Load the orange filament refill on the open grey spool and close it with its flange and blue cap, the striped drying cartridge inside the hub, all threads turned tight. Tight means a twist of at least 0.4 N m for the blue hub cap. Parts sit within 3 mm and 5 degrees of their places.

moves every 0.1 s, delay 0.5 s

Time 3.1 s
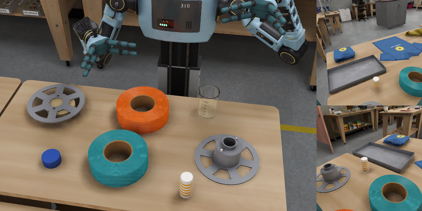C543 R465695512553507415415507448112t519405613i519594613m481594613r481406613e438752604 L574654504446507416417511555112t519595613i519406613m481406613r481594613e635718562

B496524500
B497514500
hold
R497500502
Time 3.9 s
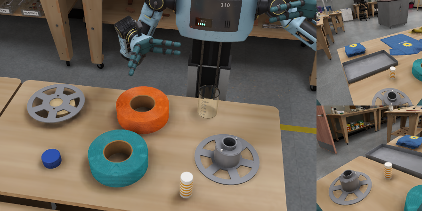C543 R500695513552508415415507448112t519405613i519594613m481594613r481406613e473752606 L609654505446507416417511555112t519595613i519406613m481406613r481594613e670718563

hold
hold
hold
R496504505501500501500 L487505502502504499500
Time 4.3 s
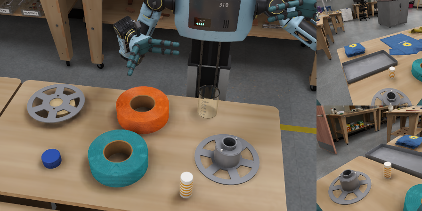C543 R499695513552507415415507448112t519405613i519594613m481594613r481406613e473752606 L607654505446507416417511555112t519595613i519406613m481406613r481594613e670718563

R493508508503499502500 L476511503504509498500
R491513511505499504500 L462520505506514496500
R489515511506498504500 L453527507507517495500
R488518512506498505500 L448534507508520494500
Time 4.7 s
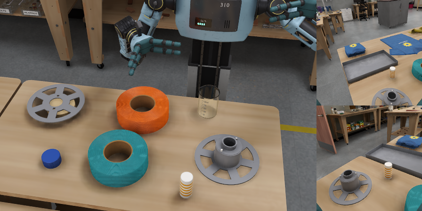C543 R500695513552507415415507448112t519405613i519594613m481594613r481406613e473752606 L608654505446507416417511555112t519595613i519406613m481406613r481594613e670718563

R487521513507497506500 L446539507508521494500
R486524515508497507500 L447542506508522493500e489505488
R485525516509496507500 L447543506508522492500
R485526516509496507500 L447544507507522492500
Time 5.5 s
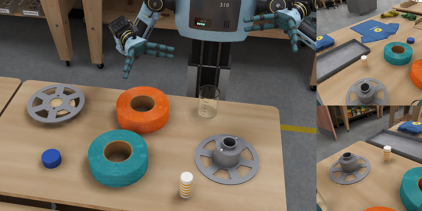C543 R494705519554521418416505446112t519405613i519594613m481594613r481406613e470751613 L584670508425523438439509578112t519595613i519405613m481405613r481594613e669718560

R485527516509496508500 L448546506504521490500e460513475
R485527516509496508500 L448547506503521489500
R485526516509496508500 L448547507503522489500
R485526516509496509500 L448547507502522489500
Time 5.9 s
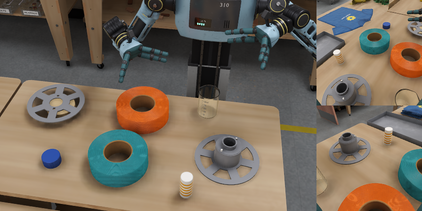C543 R489714524555534424418504443112t519405613i519594613m481594613r481406613e467750619 L566686510415535461461507592112t519595613i519405613m481405613r481594613e662720554

R485526516509496509500 L448547507502521489500
R486526516509496509500 L448547506501521489500
R486526516509497509500 L449548506500521488500
R486525515508497508500 L449548506499521489500
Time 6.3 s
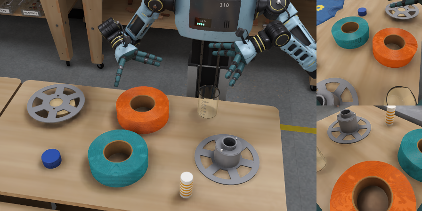C543 R484723529554546430420503440112t519405613i519594613m481594613r481406613e466748624 L548702512413546484485505599112t519595613i519405613m481405613r481594613e650724546

R487524514507497508500 L449547506498521489500
R489521513507497507500 L450546506497520489500
R490519512506498506500 L452544506497519490500
R492516510505498506500 L459539506497517491500
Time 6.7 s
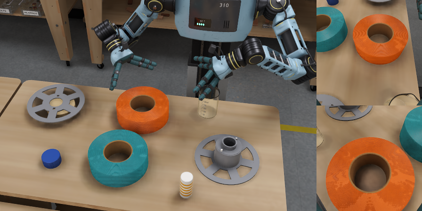C543 R478733534552559438423502437112t519405613i519594613m481594613r481406613e464746629 L531718514418557507511503599112t519595613i519405613m481405613r481594613e635726539

R494513509504498505500 L467531505497514493500
R497508506 L480519504
R499503504502499502500 L491509503498504498500
R501500502
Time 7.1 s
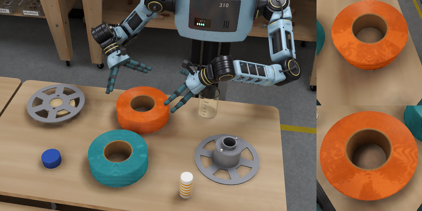C543 R473741539549568445425501434112t519405613i519594613m481594613r481406613e462744633 L514734516431567526535501594112t519595613i519405613m481405613r481594613e616723535

hold
hold
hold
hold
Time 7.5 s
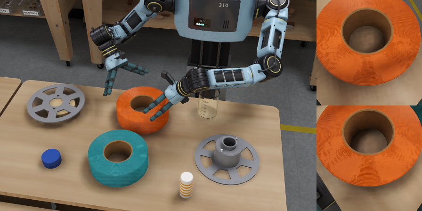C543 R470747542546574450427500432112t519405613i519594613m481594613r481406613e462742635 L501746518442574535552499586112t519595613i519405613m481405613r481594613e599719535

hold
R502499502
L502498501
hold
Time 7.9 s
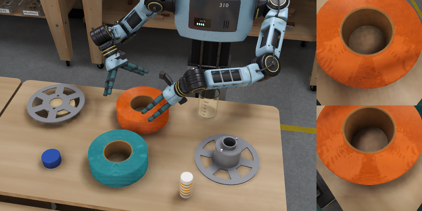C543 R471747542545574451427500432112t519405613i519594613m481594613r481406613e461742635 L501747518443574535552500585112t519595613i519405613m481405613r481594613e599719535

hold
hold
hold
R503506499 L503506499
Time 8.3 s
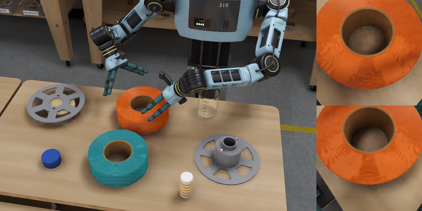C543 R470747543545574451427500432112t519405613i519594613m481594613r481406613e461742635 L501747518443574535552500585112t519595613i519405613m481405613r481594613e599719535

R504513497e507504500 L505513496
R505520496 L506520495
R505523497 L505523496
R503524499 L503524498e498511507
R502523500 L502524500
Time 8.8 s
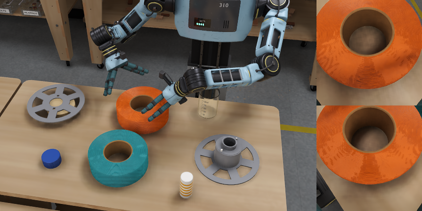C543 R471747543545574451427500432112t519405613i519594613m481594613r481406613e461742635 L501746518443574535552500585112t519595613i519405613m481405613r481594613e599719535

R501521501 L501522501
R501519501t500507505i500493505m500493505r500506505 L501520501t500493505i500507505m500507505r500493505
R501515501t500514508i500487508m500487508r500513508 L501516501t500486509i500514509m500514509r500487509
R501511501t500512508 L502513501r500487508
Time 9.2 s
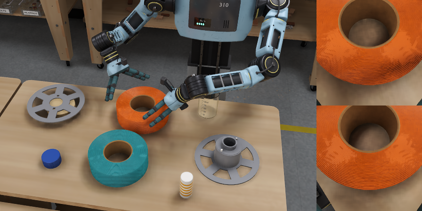C543 R472754541546574451427500432112t519405613i519594613m481594613r481406613e464743636 L502753516443574535552500585112t519595613i519405613m481405613r481594613e599720536

R502506501t500512507i500488507m500488507r500510505 Lt500487508i500513508m500513508r500487508
R501503501t500498499i500501500m500488508r500510507 Lt500501499i500499499m500512507r500488507
Ri500502499m500488508r500511507 Lm500512508r500489508
Rm500488507r500513508 Li500499499m500512507r500488507
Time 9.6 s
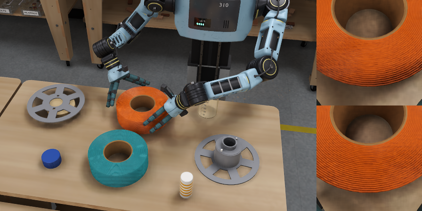C543 R472762541546574451427500432112t519412617i519589617m481589617r481410617e467744638 L502761516443574535552500585112t519588617i519411617m481411617r481590617e598724538

Rm500487505r500514506 L500500501500500500500m500511505r500488505
Rm500488503r500513504 Lm500511503r500487503
Rm500490502r500511502 Lm500510502r500489502
Rm500498501r500510501 Lt500499501i500501501m500509502r500492502
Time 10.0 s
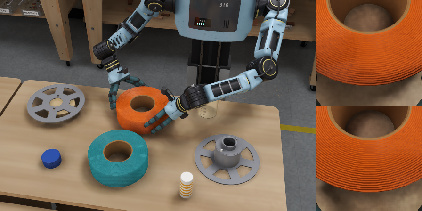C543 R472763541546574451427500432112t519416620i519585619m481577624r481421624e467744639 L502763516443574535552500585112t519583621i519415619m481423624r481577624e598725539

Rt500505504i500493505m500489504r500511504 Lt500494503i500508505m500509503r500492503
R502499500t500505503r500510504 Lt500494504m500508503
R504499498t500505503i500492505m500488503 L499499503t500494503i500509505m500509503r500492502
R506499497r500510503 L497499505
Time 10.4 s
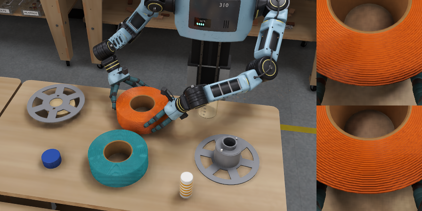C543 R472763541546574451427500432112t519414619i519586619m481564630r481435630e467744639 L502764516443574535552500586112t519584620i519415619m481436630r481563631e598725539

R506496496 L497496505m500510503r500493502
R507492496 L498492504
R510484494499499500500 L502484502500499501500
R513477492499498500500 L507477501500498501500
R518470487499496500500e487500476 L514470499500496501500
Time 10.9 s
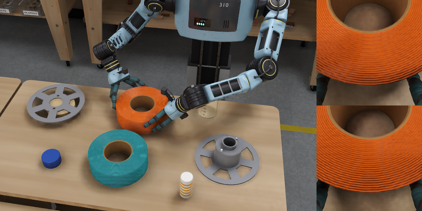C543 R472763541545575451427500432112t518416620i519585620m481562631r481438631e467744639 L502763516443574535552500586112t518582621i519416620m481438631r481559632e598725539

R523466482499495499500 L519466495500495501500
R527463477499494499500 L524463491500494501500
R531463474499493499500 L528463488500494501500
R534463472499493500500 L531464487500493501500
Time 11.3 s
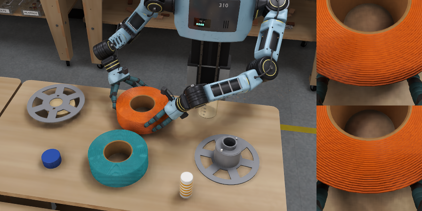C543 R472761540545575452427500432112t518416620i519585620m481563631r481438631e465744637 L503761515443575534551500586112t518581621i519416620m481438632r481559632e600724537

R536465471499492500500 L533466486500493501500
R538467470499492499500e488491445 L535468485500493501500
R540471468499492499500e495492443 L537471484500493501500
R542474467498492499500e502493442 L538475482500493501500
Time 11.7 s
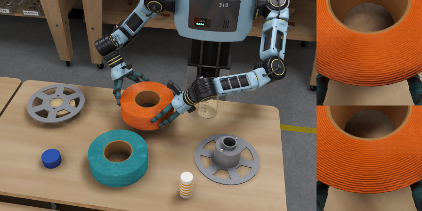C543 R477752535548575454430501428112t518416620i519585620m481563631r481438631e461744629 L509752512441575531546500589112t518581621i519416620m481438632r481559632e606723535

R544478466498492499500e507492443 L540479481500493501500
R545482465498492499500e513493444 L540483480500493501500
R546485464499492499500e518492446 L541486480500493501500
R546489464499492499500e523492449 L541490479500493501500
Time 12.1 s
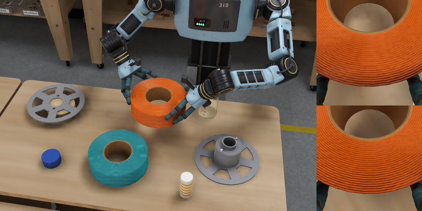C543 R487741526552575459437501422112t518416620i519585620m481563631r481438631e454740613 L521741506439575526538500592112t518581621i519416620m481438632r481559632e616720533

R547493464499493500500e526492452 L542494479500493501500
R547496464498493500500e528492456 L542498479500493500500
R548498464498493499500e530491458 L541500479499493500500
R547500464498492499500e532489461 L541502478499493500500
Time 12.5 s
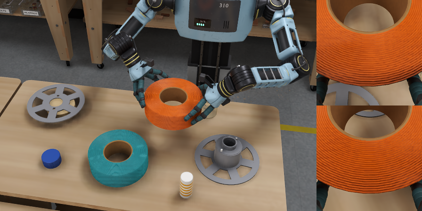C543 R499734515555575464445500417112t518416620i519585620m481563631r481438631e455738595 L535734497436575520530500595112t518581621i519416620m481438632r481559632e626718533

R547502464499492499500 L541503478499493501500
R548504464499492499500 L541504478500493501500
R548504465499493499500 L540505478500493501500
R545504467498493499500 L537505480499493500500
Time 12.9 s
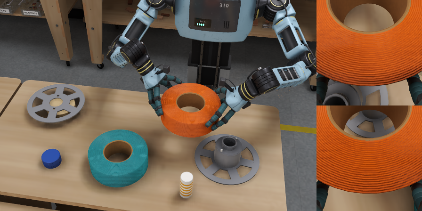C543 R513732502558575469452501412112t518416620i519585620m481563631r481438631e462735579 L550732489435574514521499598112t518581621i519416620m481438632r481559632e635717534

R541503471498494500500 L532505482499494500500
R534502476498495499500 L525503486499495500500
R527501482498496499500 L518502490
R518499490 L509500495
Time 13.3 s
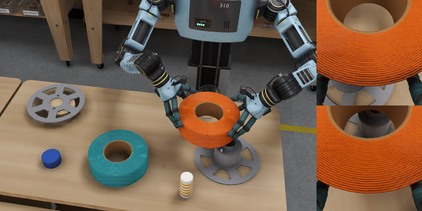C543 R529734488562575476462501407112t518416620i519585620m481563631r481438631e474729564 L567734478433574508510499599112t518581621i519416620m481438632r481559632e643715537

hold
R506497501499500499500 L496498503499500500500
hold
hold
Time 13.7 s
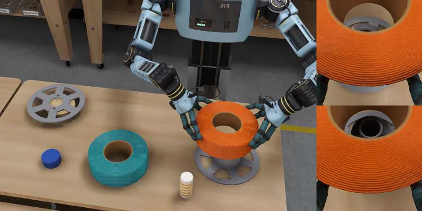C543 R540736479563575479468501405112t518416620i519585620m481563631r481438631e482724557 L579736472433574503504499600112t518581621i519416620m481438632r481559632e646715538

hold
R504500503 L494502504
R504505504 L494506506
R503511505e505508503 L493512507
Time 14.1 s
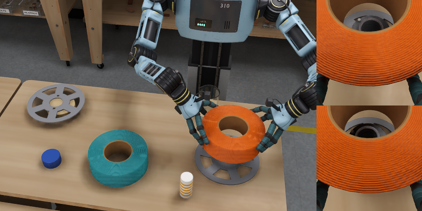C543 R543736476563575480470500405112t518416620i519585620m481563631r481438631e485722555 L582737469433575501502500600112t518581621i519416620m481438632r481559632e647714538

R503516505 L493516507
R504520504 L493521506
R504523503 L494524505
R504525502 L494526504
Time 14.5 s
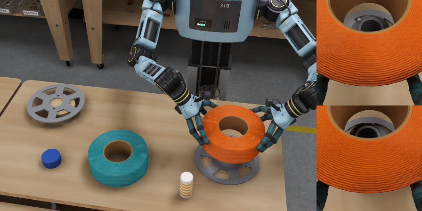C543 R543737476563575480470500405112t518416620i519585620m481563631r481438631e485722555 L582737470433575501501500600112t518581621i519416620m481438632r481559632e647714538

R504526502 L494527504
R504526502 L493527504
R504526502 L493527504
R504524502 L493525504
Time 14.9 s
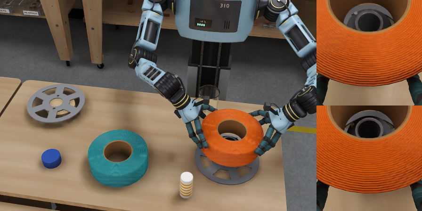C543 R543743477563575480470500405112t518416620i519585620m481563631r481438631e485725557 L582744471434575501501500600112t518581621i519416620m481438632r481559632e648716540

R504522502 L494523504
R505517502 L494518504500501501500
R504513502t501503502i500495503m500492502r500507502 L494513503t501497502i500506504m500507502r500495501
R502506501t500501501i500498501m500497501r500502501 L495507503t500499501i500502502m500502501r500498501
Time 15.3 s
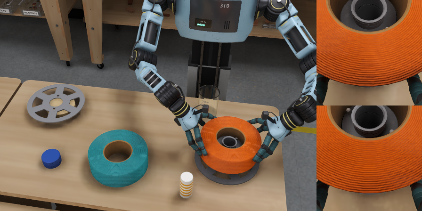C543 R543753477563575481470500404112t518416620i519585620m481563631r481438631e485729559 L582753471433575501501500600112t518581621i519416620m481438632r481559632e648720541

R500501502t500499499i500501499m500501500r500499500 L497502503t500501499i500499499m500499500r500501500
R499499502t500496498i500504498m500503500r500497500 L499501503t500504498i500497498m500497500r500503500
R498499502t500494496i500506496m500505499r500495499 L501501502t500506496i500495496m500496498r500506499
Rt500490493i500510493m500527484r500472483 L502500501t500514490i500490492m500470481r500532482
